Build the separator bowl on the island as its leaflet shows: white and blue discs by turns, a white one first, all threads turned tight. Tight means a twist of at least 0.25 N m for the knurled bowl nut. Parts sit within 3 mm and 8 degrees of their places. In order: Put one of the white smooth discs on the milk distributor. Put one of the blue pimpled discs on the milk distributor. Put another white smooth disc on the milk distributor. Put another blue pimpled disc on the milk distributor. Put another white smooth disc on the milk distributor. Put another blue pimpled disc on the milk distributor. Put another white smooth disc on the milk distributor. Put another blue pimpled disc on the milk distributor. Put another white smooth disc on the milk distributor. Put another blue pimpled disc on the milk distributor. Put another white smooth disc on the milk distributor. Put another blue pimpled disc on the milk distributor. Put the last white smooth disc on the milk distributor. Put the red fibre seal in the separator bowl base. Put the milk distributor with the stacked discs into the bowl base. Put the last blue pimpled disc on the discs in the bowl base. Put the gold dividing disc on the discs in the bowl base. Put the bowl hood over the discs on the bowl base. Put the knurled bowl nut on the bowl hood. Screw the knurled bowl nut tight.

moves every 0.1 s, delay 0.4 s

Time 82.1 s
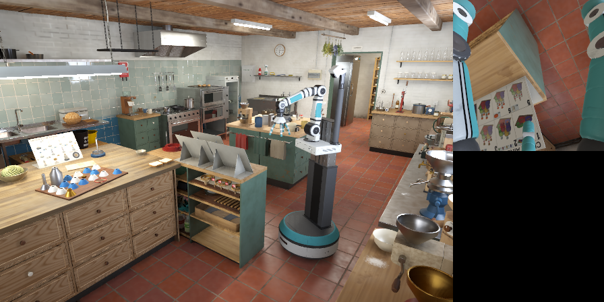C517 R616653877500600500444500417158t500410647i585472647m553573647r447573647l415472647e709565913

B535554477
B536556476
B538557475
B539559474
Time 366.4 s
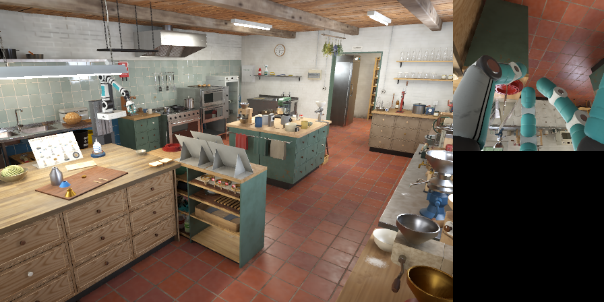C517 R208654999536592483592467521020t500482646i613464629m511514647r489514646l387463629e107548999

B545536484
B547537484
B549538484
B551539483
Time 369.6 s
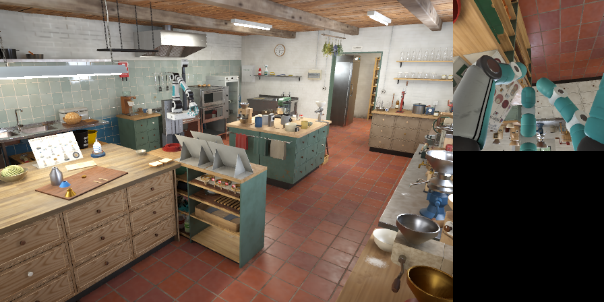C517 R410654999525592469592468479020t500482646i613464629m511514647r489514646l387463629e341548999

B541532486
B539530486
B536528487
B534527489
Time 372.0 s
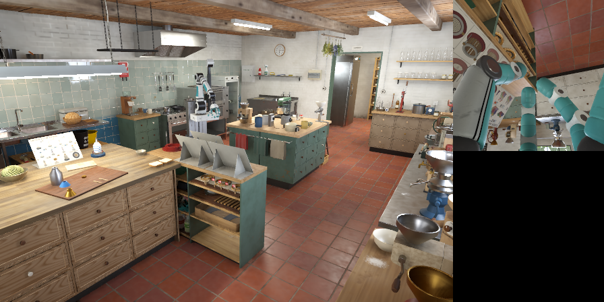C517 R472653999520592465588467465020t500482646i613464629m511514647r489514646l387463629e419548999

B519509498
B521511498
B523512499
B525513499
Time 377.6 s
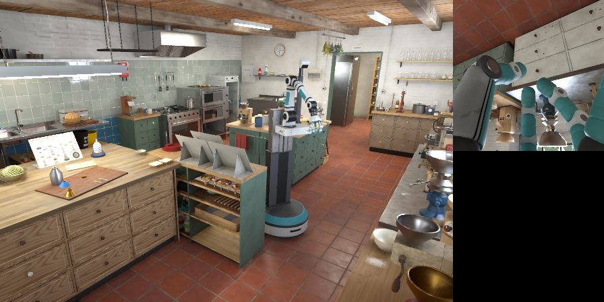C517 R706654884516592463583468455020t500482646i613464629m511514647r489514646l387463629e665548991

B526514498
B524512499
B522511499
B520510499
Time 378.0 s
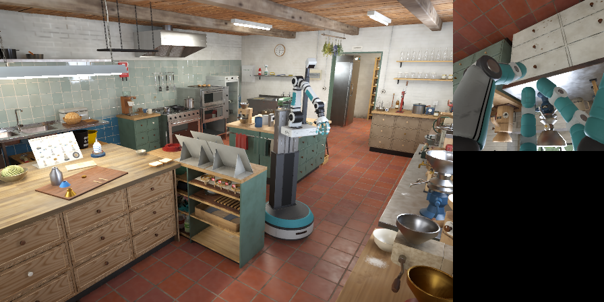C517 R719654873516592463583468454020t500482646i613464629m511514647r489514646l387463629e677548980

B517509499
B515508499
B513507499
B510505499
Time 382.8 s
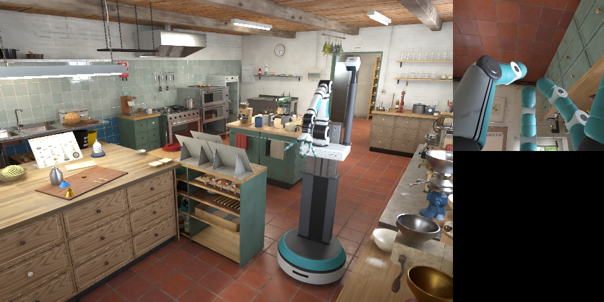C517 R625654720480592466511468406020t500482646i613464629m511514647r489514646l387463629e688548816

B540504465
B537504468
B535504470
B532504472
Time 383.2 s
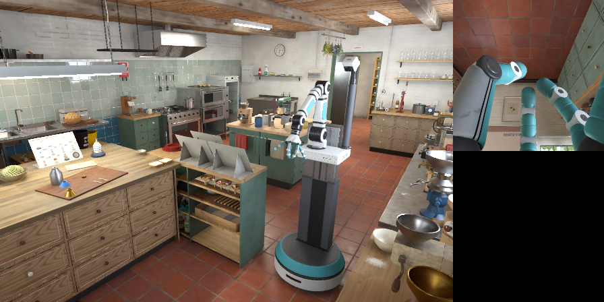C517 R602654711475592469499468405020t500482646i613464629m511514647r489514646l387463629e677548798

B528504475
B525503478
B522503481
B519502484
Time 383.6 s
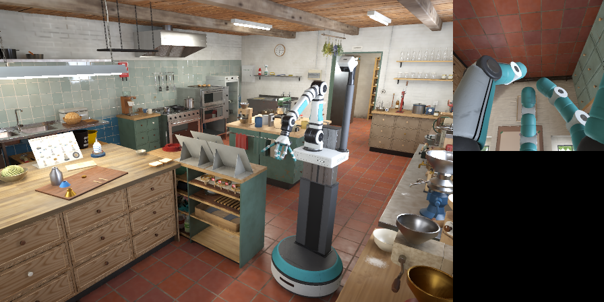C517 R583654706472592471490468406020t500482646i613464629m511514647r489514646l387463629e666548786

B515502487
B512502490
B508501493
B504500496
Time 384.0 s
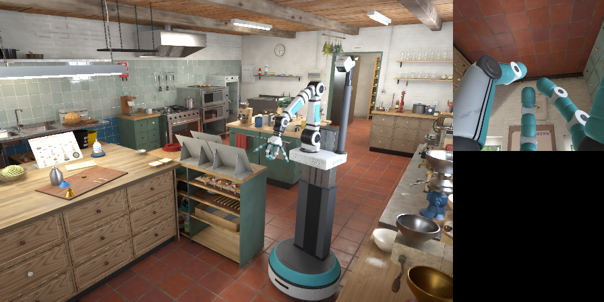C517 R569654704470592473483468407020t500482646i613464629m511514647r489514646l387463629e658548777

hold
hold
hold
hold
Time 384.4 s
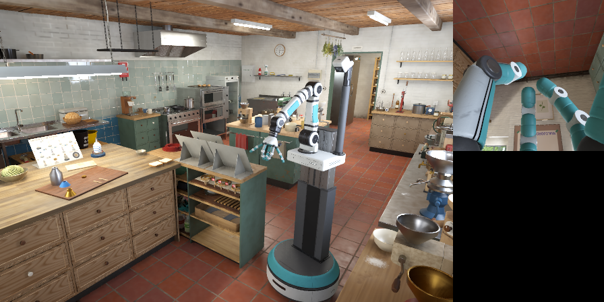C517 R563654703469592474480468408020t500482646i613464629m511514647r489514646l387463629e654548774

hold
B502500499
B504500498
B506500498
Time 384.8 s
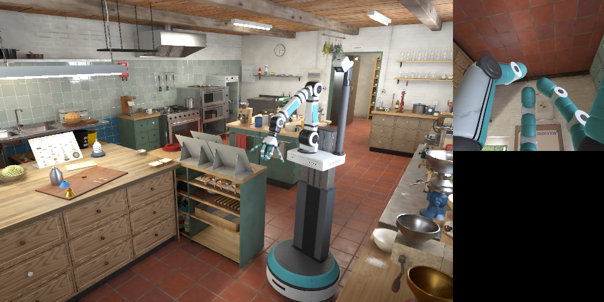C517 R563654704469592474480468408020t500482646i613464629m511514647r489514646l387463629e653548773

B508500497
B511500496
B513500495
B515500494
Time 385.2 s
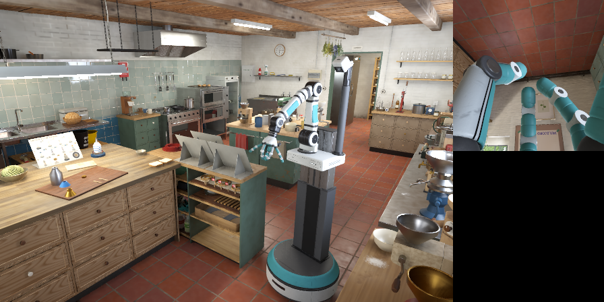C517 R562654704469592475480467408020t500482646i613464629m511514647r489514646l387463629e653548773

B517500493
B520501492
B522501491
B523500490
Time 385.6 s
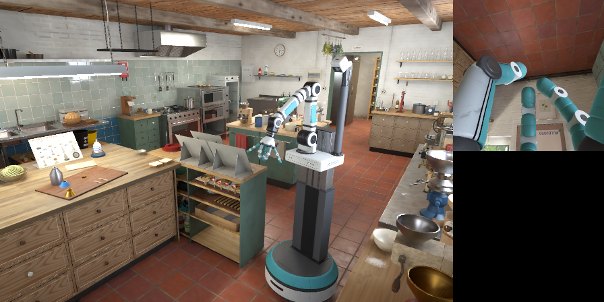C517 R557654702469592475478468408020t500482646i613464629m511514647r489514646l387463629e649548770

B525500490
B528500489
B530500488
B531500487
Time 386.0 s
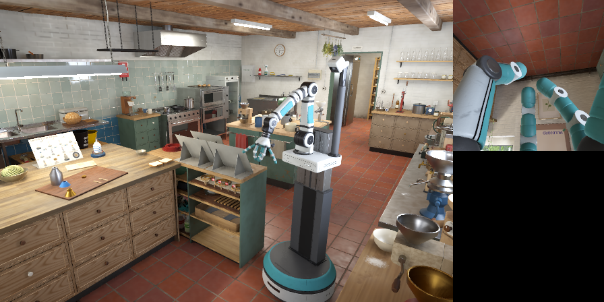C517 R549654699468592476476467408020t500482646i613464629m511514647r489514646l387463629e642548765

B533500486
B535500486
B537501485
B539501484
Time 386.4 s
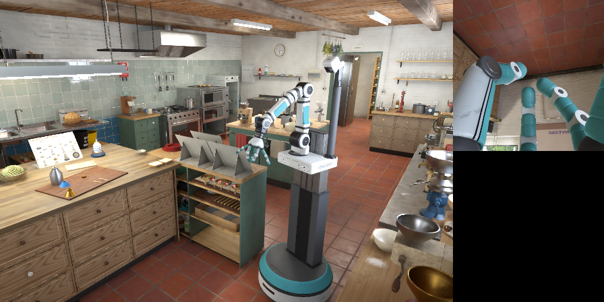C517 R536654696467592477473467409020t500482646i613464629m511514647r489514646l387463629e632548759

B541500484
B542500483
B544500482
B545500482
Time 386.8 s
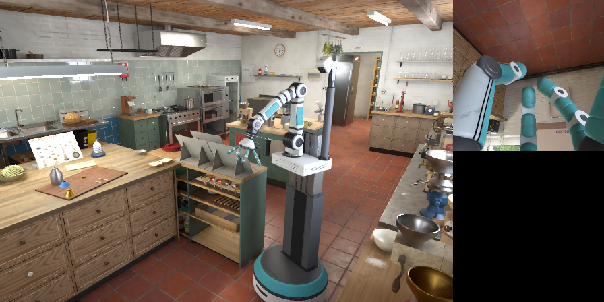C517 R520654692467592478469467411020t500482646i613464629m511514647r489514646l387463629e619548751

B547500481
B548500480
B549500480
B550500480
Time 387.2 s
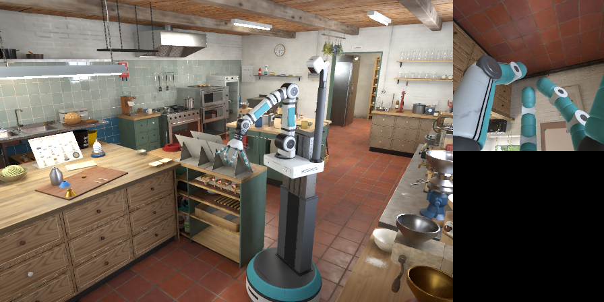C517 R501654688465592480464468412020t500482646i613464629m511514647r489514646l387463629e602548742

B552500479
B553500479
B554500478
B555499478
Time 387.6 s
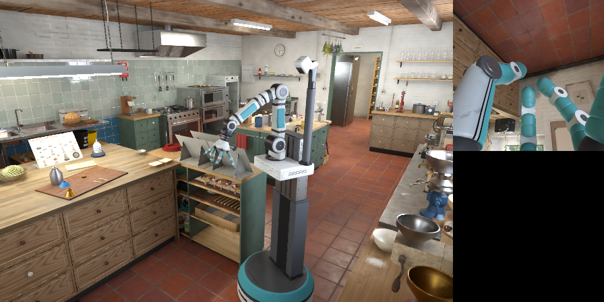C517 R478654686464592482459468415020t500482646i613464629m511514647r489514646l387463629e583548733

B555499478
B556500477
B557500476
B558500477
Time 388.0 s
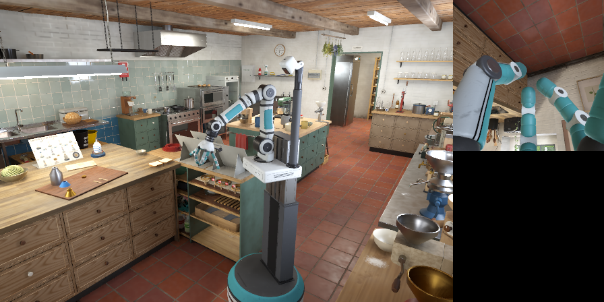C517 R454654684463592485454468418020t500482646i613464629m511514647r489514646l387463629e561548724

B558500477
B558500476
B559500476
B559500476
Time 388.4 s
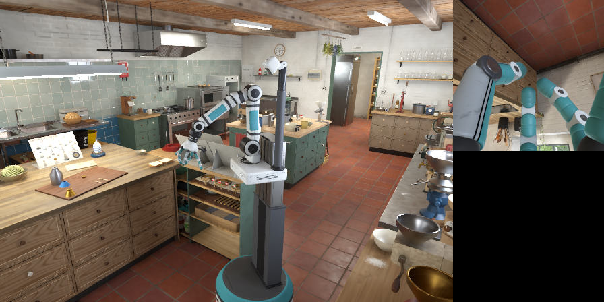C517 R427654684462592487448468421020t500482646i613464629m511514647r489514646l387463629e537548717

B559500476
B560499476
B560499476
B559500476
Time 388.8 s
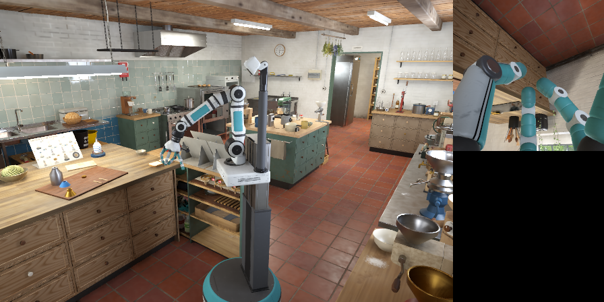C517 R400654686461592490442468425020t500482646i613464629m511514647r489514646l387463629e511548711

B559500476
B559500476
B559500476
B559500476
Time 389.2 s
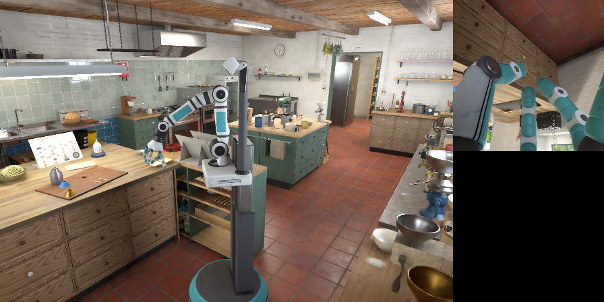C517 R372654691461592493437468430020t500482646i613464629m511514647r489514646l387463629e485548706

B558500477
B557499477
B556499477
B556500477
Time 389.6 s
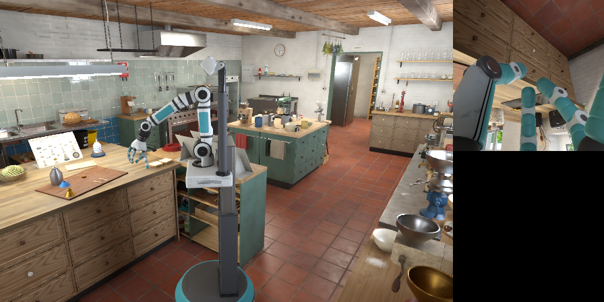C517 R345654697460592496432468435020t500482646i613464629m511514647r489514646l387463629e459548704

B555500477
B554500478
B553500479
B552500479
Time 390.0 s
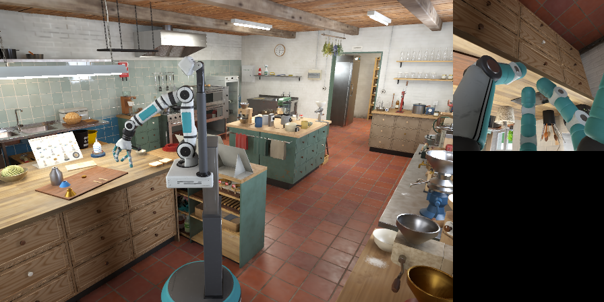C517 R319654705460592499427468440020t500482646i613464629m511514647r489514646l387463629e433548704

B551500479
B550500480
B549500481
B547500481
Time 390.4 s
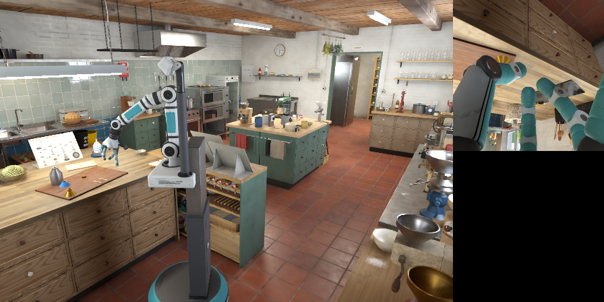C517 R295654714460592502423468445020t500482646i613464629m511514647r489514646l387463629e409548706

B546500481
B544500482
B543500483
B541500483
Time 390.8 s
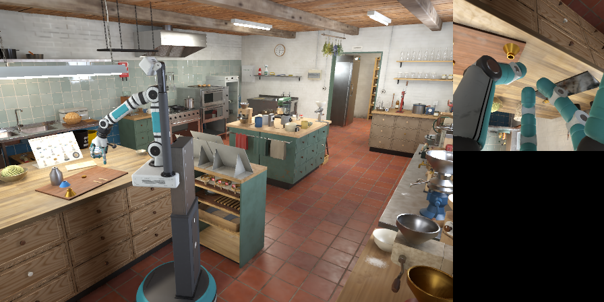C517 R273654725460592504420468450020t500482646i613464629m511514647r489514646l387463629e387548708

B540500484
B538500485
B536500485
B534501486
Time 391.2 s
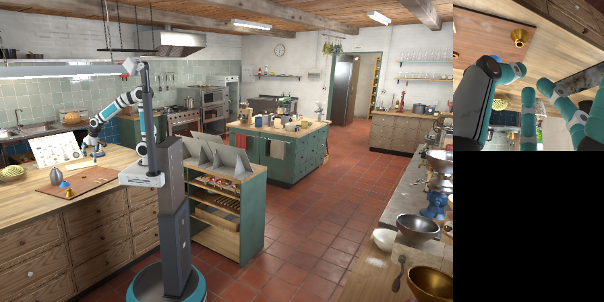C517 R255654735461592506417468455020t500482646i613464629m511514647r489514646l387463629e367548712

B532501487
B530500488
B529500488
B527500489
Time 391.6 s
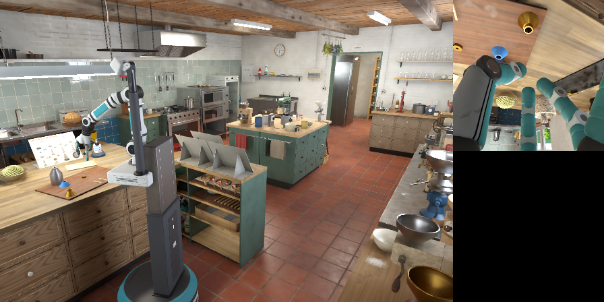C517 R239654744461592508415468459020t500482646i613464629m511514647r489514646l387463629e351548716

B524500490
B522500491
B520500492
B518500493
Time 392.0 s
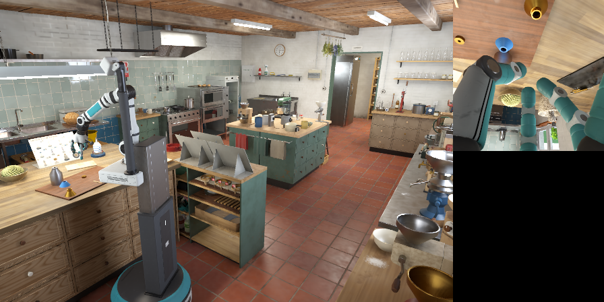C517 R227654752461592510413468462020t500482646i613464629m511514647r489514646l387463629e337548720

B516500493
B514501494
B512501496
B510500496
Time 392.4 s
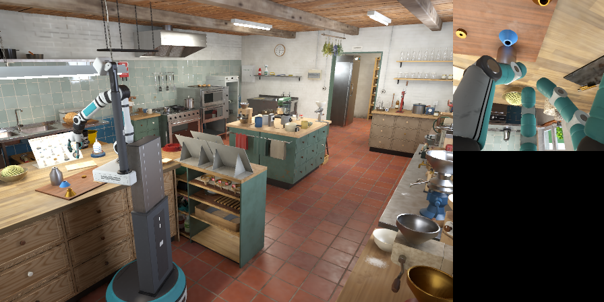C517 R219654759462592511412468464020t500482646i613464629m511514647r489514646l387463629e328548723

B507500497
B504500498
B502500499
hold
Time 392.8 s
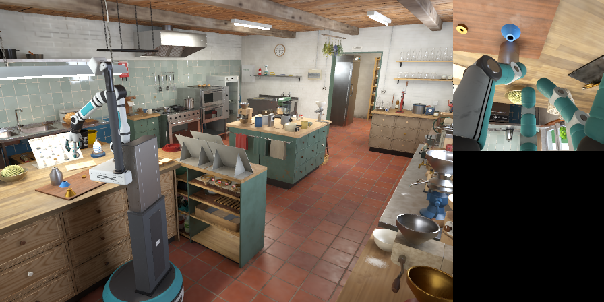C517 R213654763462592511412468466020t500482646i613464629m511514647r489514646l387463629e322548725

hold
R497500503501495499500
R492503507502489498500
R486518512503481496500
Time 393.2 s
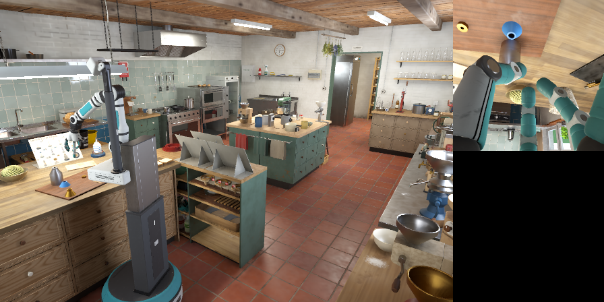C517 R212654764462592512411468467020t500482646i613464629m511514647r489514646l387463629e320548726

R480533515504474494500
R477540517504471494500
R477541517504470494500
R478541516505470494500
